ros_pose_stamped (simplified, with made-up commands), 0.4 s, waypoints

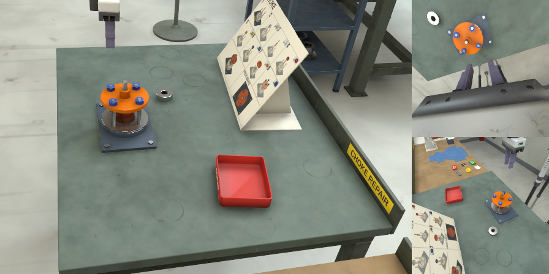R 627 -157 308, -1 0 -100, -31 -95 0, 34. Base. Camera 327 -1217 896, 38 68 -62, 90 -42 10
pose: {position: {x: 0.6273, y: -0.1568, z: 0.3077}, orientation: {x: 0.987, y: -0.158, z: -0.003, w: 0.001}}
gripper: {position: 0.0342}
base: {forward: 0.0000, left: 0.0000, turn_left: 0.000}

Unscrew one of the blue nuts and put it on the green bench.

pose: {position: {x: 0.6372, y: -0.1513, z: 0.1838}, orientation: {x: 0.979, y: -0.206, z: -0.001, w: 0.002}}
base: {forward: -0.0001, left: 0.0000, turn_left: 0.000}
